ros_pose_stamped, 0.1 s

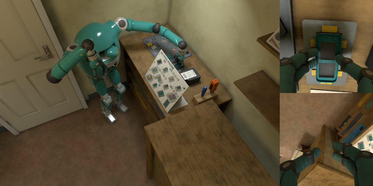R 391 -256 1236, 26 2 -97, -23 97 -4, 22, tips 0 -20 145, 12 19 146, -12 19 147. L 520 461 859, -1 0 -100, 94 -34 -1, 33, tips 0 26 146, 12 -24 147, -12 -24 147. Base. Camera 1195 -707 2275, -42 40 -82, 73 69 -3
right_pose: {position: {x: 0.3914, y: -0.2558, z: 1.2357}, orientation: {x: -0.119, y: 0.984, z: -0.005, w: 0.131}}
right_gripper: {position: 0.0220}
right_thumb: {thumb_x: 0.0000, thumb_y: -0.0200, thumb_z: 0.1454}
right_index: {index_x: 0.0115, index_y: 0.0193, index_z: 0.1461}
right_middle: {middle_x: -0.0115, middle_y: 0.0190, middle_z: 0.1465}
left_pose: {position: {x: 0.5196, y: 0.4608, z: 0.8586}, orientation: {x: -0.820, y: -0.572, z: 0.005, w: 0.002}}
left_gripper: {position: 0.0328}
left_thumb: {thumb_x: 0.0000, thumb_y: 0.0262, thumb_z: 0.1458}
left_index: {index_x: 0.0115, index_y: -0.0238, index_z: 0.1468}
left_middle: {middle_x: -0.0115, middle_y: -0.0236, middle_z: 0.1469}
base: {forward: 0.0000, left: 0.0000, turn_left: 0.000}

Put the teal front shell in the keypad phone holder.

right_gripper: {position: 0.0222}
right_thumb: {thumb_x: 0.0000, thumb_y: -0.0196, thumb_z: 0.1455}
right_index: {index_x: 0.0115, index_y: 0.0187, index_z: 0.1463}
right_middle: {middle_x: -0.0115, middle_y: 0.0192, middle_z: 0.1466}
left_pose: {position: {x: 0.5197, y: 0.4607, z: 0.8556}, orientation: {x: -0.820, y: -0.572, z: 0.005, w: 0.002}}
left_gripper: {position: 0.0180}
left_thumb: {thumb_x: 0.0000, thumb_y: 0.0213, thumb_z: 0.1445}
left_index: {index_x: 0.0115, index_y: -0.0202, index_z: 0.1458}
left_middle: {middle_x: -0.0115, middle_y: -0.0198, middle_z: 0.1459}
base: {forward: 0.0001, left: -0.0002, turn_left: 0.000}
